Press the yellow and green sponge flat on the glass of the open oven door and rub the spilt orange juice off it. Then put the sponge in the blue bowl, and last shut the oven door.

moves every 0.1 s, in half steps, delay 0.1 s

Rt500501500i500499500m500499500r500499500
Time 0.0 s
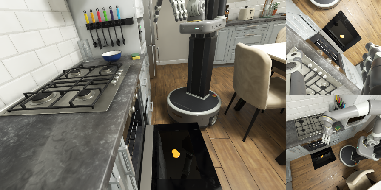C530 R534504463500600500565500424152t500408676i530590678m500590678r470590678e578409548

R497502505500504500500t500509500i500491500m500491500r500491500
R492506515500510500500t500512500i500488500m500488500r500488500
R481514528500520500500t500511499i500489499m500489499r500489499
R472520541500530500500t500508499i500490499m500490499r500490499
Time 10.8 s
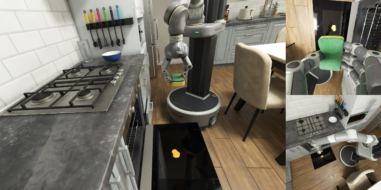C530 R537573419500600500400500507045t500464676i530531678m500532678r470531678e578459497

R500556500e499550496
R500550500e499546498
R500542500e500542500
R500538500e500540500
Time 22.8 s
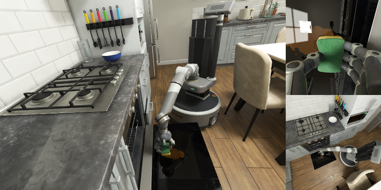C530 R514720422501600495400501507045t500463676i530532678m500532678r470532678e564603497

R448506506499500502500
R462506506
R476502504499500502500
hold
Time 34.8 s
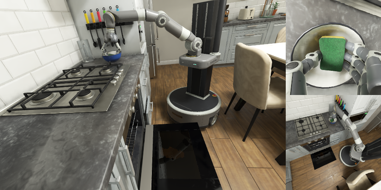C530 R424561539481598495402480490057t500459677i530539679m500539678r470539679e534508556

Rt500495499i500505500m500504500
Rt500498500i500501500r500501500
hold
hold
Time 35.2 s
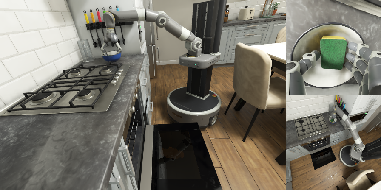C530 R424561539481598495402480490068t500453676i530545678m500544678r470545679e534508556

hold
R500490500
R500476500501500502500
R502456501499500504500
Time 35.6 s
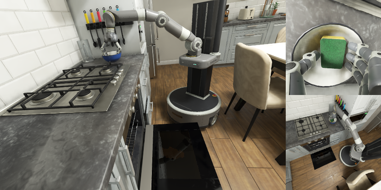C530 R424559539481598495402480490068t500453676i530544678m500544678r470544679e534508557

R508438498497500505500
R518424497498500507500
R524422498498500509500
R526434497500500506500
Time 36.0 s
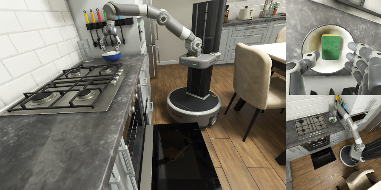C530 R427545538476597494404475490068t500453676i530544678m500544678r470544679e537505557

R518458499499500504500
R508482498
hold
hold
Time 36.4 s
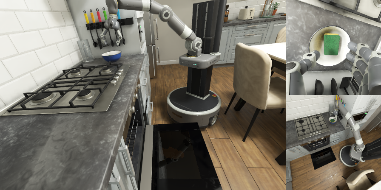C530 R430537538473596493404472491068t500453676i530544678m500544678r470544679e542499558

hold
R516498490502498501500t500504500i500495500m500496500r500495500
R537498478503496503500t500512500i500488500m500488500r500487500
R566496460505492505500t500512500i500488500m500488500
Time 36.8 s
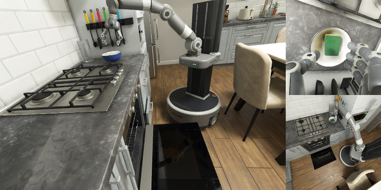C530 R432537536472596494405472489065t500455676i530542679m500543678r470542679e544498557

R583496447506490507500t500512500i500487500m500487500r500487500
R594496440508488506500t500513499i500487499m500487499r500486499
R596494441508488506500t500513500i500487500m500487500r500486500
R596496439508488506500t500513500i500487500m500487500r500487500
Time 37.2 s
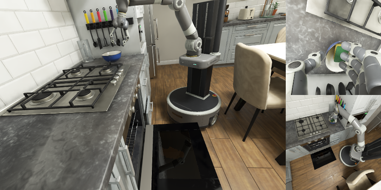C530 R451536525468595496407468480034t500469676i530526678m500527678r470525678e564484556

R596498439508488506500t500512500i500489500m500488500r500494500
R594500440508488506500t500506500i500494500m500494500r500494500
R594502440507488504500t500506500i500496500m500496500
R594506442508488506500t500503499i500498499m500498499r500497499
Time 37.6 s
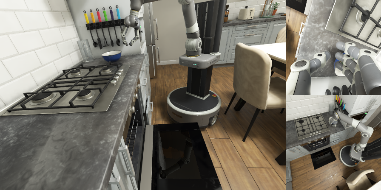C530 R471536511463593498412464470010t500481676i530515678m500515678r470516679e582476559

R594514442508486506500t500509497i500494498m500494498r500494498
R594522442508486506500t500503499i500498499m500498499r500498499
R592530442510486508500t500507498i500496499m500497499r500496499
R591538445510484508500t500498501i500502501m500502501r500502501
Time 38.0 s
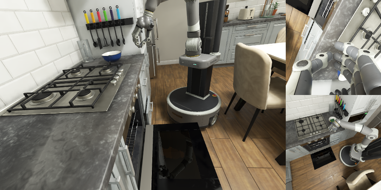C530 R492540498457590499418461459001t500487675i530511677m500511677r470511677e594473564

R587544448510484508500
R586554450508484508500
R585558453509482510500t500498501r500501500
R579562456511482510500
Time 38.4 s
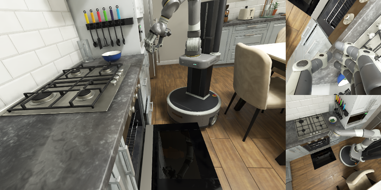C530 R511551486451587500427459446004t500485675i530512678m500513678r470513678e599472567

R577570457511482510500
R574576459511482510500
R573578462511482510500
R569580463509482510500
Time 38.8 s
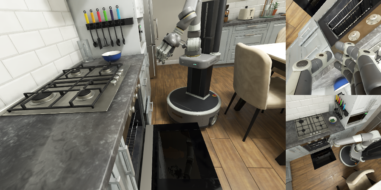C530 R528566477444583500438458433004t500485676i530513678m500513678r470513678e601472563

R567582463509482510500
R565584466511482510500
R565586466511482510500
R566584468509482510500e515524432
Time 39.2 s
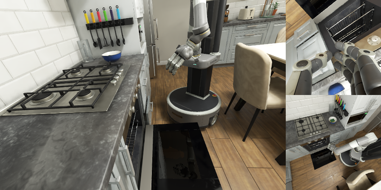C530 R542585469437578499452460422005t500485676i530513678m500513678r470513678e601475552

R568582467509482510500
R567584465511480510500
R563586466511480510500
R564586468509482510500
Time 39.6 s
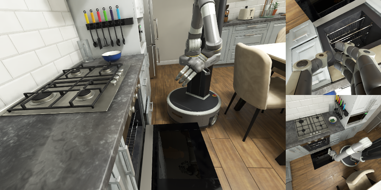C530 R557603461432573496466464413005t500485676i530513678m500513678r470513678e604481536

R564586468509482510500
R564586468509480512500
R564588468511480511500
R563588471511482510500
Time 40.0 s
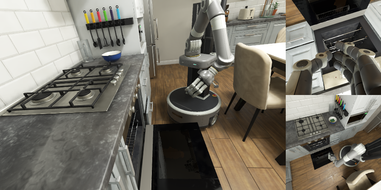C530 R571622454426567492482469407005t500485676i530513678m500513678r470513678e612493518

R561588473509480510500
R559588474509480510500
R559590474511480510500
R557592474511480510500
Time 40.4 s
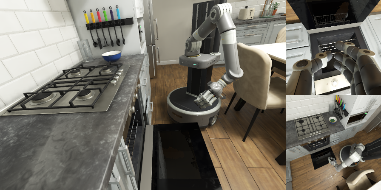C530 R584642447423562486498476403005t500485676i530513678m500513678r470513678e623510503

R558594478509480512500
R556594479509480512500
R555596481511478510500
R553596480511478510500
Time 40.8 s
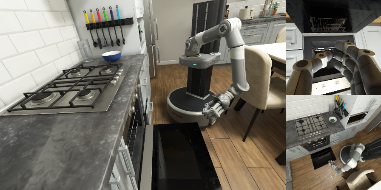C530 R597663442420556480514485402005t500485676i530513678m500513678r470513678e636531494

R553594482511480511500
R553594482511480511500
R551590482511478510500
R538570486508482506500
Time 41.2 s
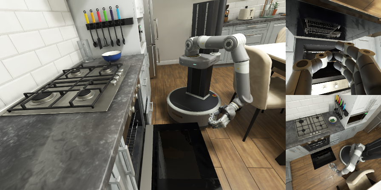C530 R608684438418551473529496404005t500485676i530513678m500513678r470513678e647555491

R525546491503488503500
R513520494501494502500
hold
hold
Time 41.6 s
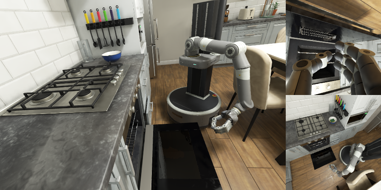C530 R613693436419549469536500407005t500485676i530513678m500513678r470513678e652568493

R498500501
hold
R500504500
R500512500e492512494
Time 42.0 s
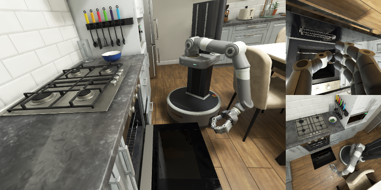C530 R613693436419549469536500407005t500485676i530513678m500513678r470513678e652568493

R500524500e491522496
R498532501e498530499
R500538500e502538501
R500546500e500546500
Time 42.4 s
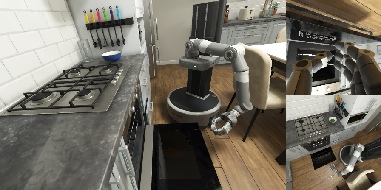C530 R613699436419550469536500407005t500485676i530513678m500513678r470513678e651573492

R502550499e500550500
R500548500e500548500
R500544500e500544500
R500542500e500540500
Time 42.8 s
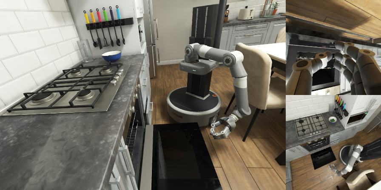C530 R613710436419549469536500407005t500485676i530513678m500513678r470513678e651584492

R501546502e500544500
R500546500e500544500
R500544500e500542500
R500542500e500542500
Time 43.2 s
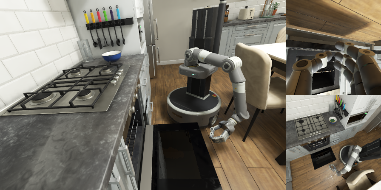C530 R613720436419549469536500407005t500485676i530513678m500513678r470513678e651594492

R500542500e500542500
R500542500e500542500
R500544500e500542500
R500546500e500546500
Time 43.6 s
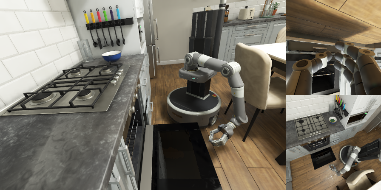C530 R613730436419549469536500407005t500485676i530513678m500513678r470513678e651603492

R500544500e500544500
R500544500e500542500
R500544500e500542500
R500546500e500544500
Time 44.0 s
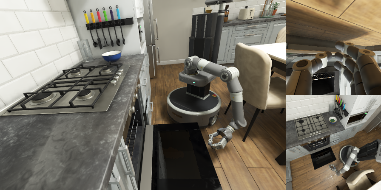C530 R613740436419550469536500407005t500485676i530513678m500513678r470513678e651613492

R500544500e500544500
R500544500e500544500
R500542500e500540500
R500536500e500534500
